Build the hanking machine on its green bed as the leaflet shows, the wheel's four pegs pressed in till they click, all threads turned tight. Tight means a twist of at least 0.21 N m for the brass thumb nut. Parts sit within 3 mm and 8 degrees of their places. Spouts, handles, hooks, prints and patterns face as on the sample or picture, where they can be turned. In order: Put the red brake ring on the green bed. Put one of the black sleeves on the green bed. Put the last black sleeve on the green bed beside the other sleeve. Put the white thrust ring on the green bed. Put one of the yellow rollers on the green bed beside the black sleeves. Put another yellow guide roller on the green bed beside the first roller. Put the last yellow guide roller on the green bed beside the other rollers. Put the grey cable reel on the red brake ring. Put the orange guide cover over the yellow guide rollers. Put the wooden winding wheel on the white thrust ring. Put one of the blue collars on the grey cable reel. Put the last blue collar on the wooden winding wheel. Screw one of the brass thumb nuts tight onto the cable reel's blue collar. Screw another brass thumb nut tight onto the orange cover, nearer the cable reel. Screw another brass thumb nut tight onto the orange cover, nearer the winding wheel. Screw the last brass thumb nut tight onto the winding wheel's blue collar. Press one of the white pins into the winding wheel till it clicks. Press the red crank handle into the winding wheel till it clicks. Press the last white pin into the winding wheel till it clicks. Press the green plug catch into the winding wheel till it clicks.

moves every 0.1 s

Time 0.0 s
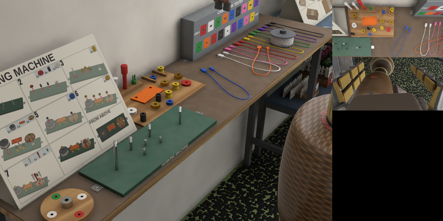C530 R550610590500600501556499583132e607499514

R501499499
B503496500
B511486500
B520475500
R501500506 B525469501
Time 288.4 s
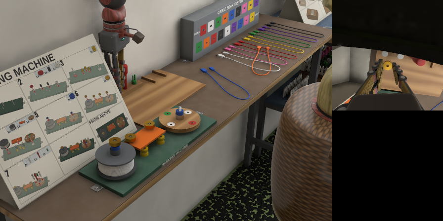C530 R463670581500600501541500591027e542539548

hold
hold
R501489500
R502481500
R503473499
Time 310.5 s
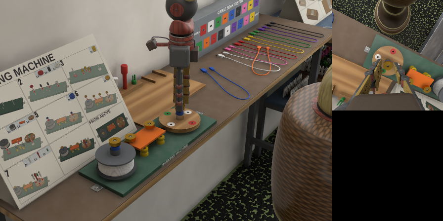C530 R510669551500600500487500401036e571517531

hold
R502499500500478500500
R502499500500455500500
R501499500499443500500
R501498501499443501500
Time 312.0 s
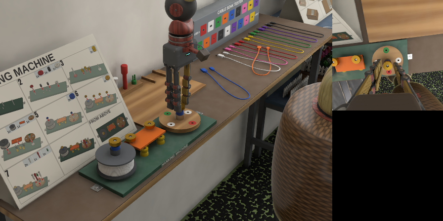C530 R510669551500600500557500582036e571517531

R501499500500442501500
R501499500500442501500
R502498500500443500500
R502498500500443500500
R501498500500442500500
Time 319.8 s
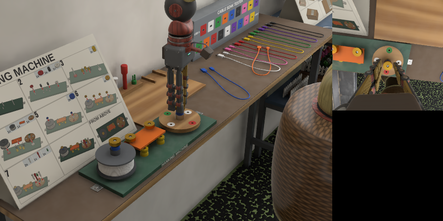C530 R510669551500600499536501593036e570517531

R502498500500443501500
R502499500500443501500
R501498500500444500500
R501498500500444500500
R501498500500443501500
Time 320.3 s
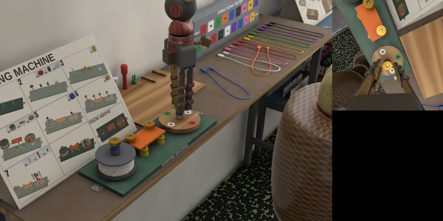C530 R510669551500600500440500580036e571517531

R502499500500443501500
R502499500500444501500
R502498500500444500500
R502498500500444500500
R502498500500447501500
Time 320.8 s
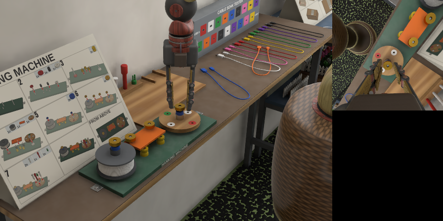C530 R510669551500600500400500492036e571517531

R502499500500466501500
R501498500500487500500
R501498500500498500500
R501498501500500500464
hold
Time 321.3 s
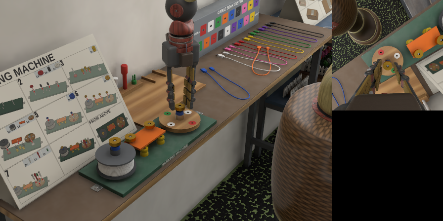C530 R510669551500600500407500462036e571517531

hold
R501499500
hold
hold
hold
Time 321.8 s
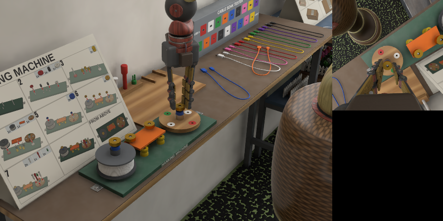C530 R510669551499600500407500463027e571517531

hold
R503499500500503500500
R502499500500522500500
R502499500500542500500
R502499500500553500500
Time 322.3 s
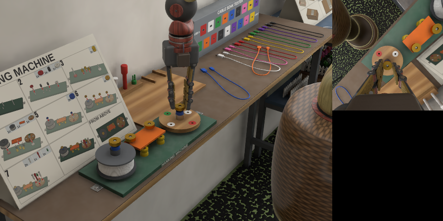C530 R510669551499600500400499491027e571517531

R502499500500555499500
R502499500500555499500
R502499500500555500500
R502499500499555500500
R502499500499556500500
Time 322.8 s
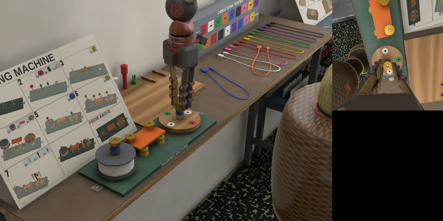C530 R510669551499600500437499578027e571517531

R502499500500556499500
R501499500500555499500
R501499500499555499500
R501499500499555500500
R501499500500555500500
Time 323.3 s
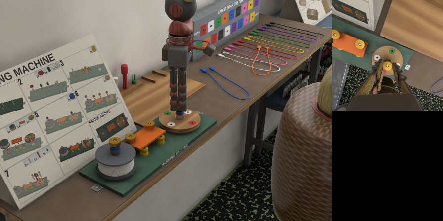C530 R510669551500600500530500595027e570517531

R501499500500555500500
R501499501500556500500
R501499501500555500500
R501499501500551500500
R501499501500546500500
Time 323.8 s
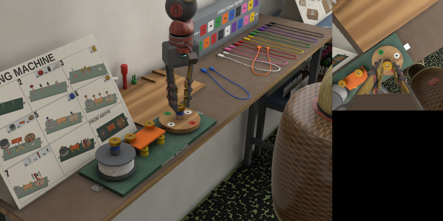C530 R510669551500600499595501530027e571517531

R501499501500544500500
R501499501501544500500
R501499501501545500500
R501499501500545500500
R501499501500545500500
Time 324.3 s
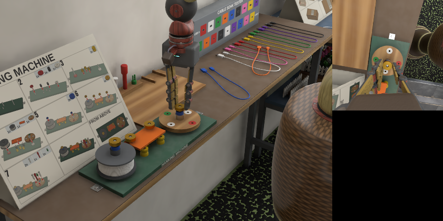C530 R510669551500600500589500454028e570517531

R502499501500545500500
R502498502501545500500
R504498502501542499500
R502498501500528500500
hold
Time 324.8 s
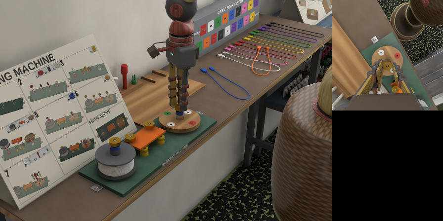C530 R510669551499600499539500408027e571517531

hold
R502498501501501500510
R502498501501501500509
hold
hold
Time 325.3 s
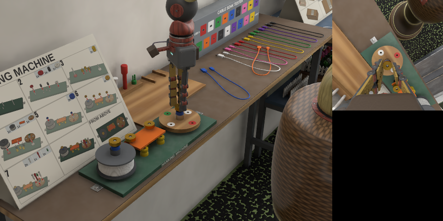C530 R510669551499600499537500407027e571517531

hold
hold
R500498500
R500492500
R500484501500499500493
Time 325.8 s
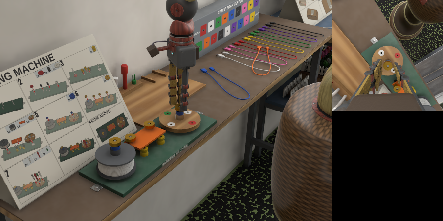C530 R510668551499600500537500407036e571517531

R494479505500498500500
R487480509500494499500
R478485514501483498500
R472489517501472497500
R470491517502465497500
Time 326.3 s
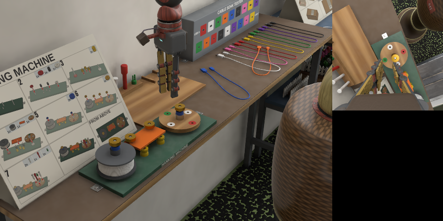C530 R502660556502600501557500418029e569516532

R472492517502463498500
R474493516503462499500
R474494517503462499500
R473494517504462499500
R472495517504463500500
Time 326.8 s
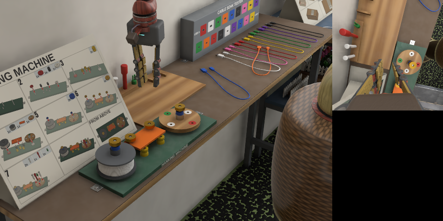C530 R487657565503600508596500471029e560520534

R473496517504462500500
R473496517504462501500
R473496517504462501500
R472496517504462502500
R472496517503462503500
